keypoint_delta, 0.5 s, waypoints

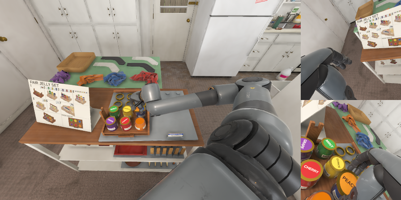R -75 504 427, -2 100 4, -59 -4 80, 58, tips 17 10 124, 27 84 125, 6 84 125, -13 41 60. L -554 248 -19, 0 100 0, 57 0 -82, 96, tips 17 13 122, 29 -106 123, 6 -107 125, -18 -107 121. Base. Head -35 46. Camera 693, 0 72 69, 100 0 0

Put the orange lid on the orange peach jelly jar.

R494513487493499510508501484t500504500i500498500m500499500r500500500 L500500500 B500500500 E500500
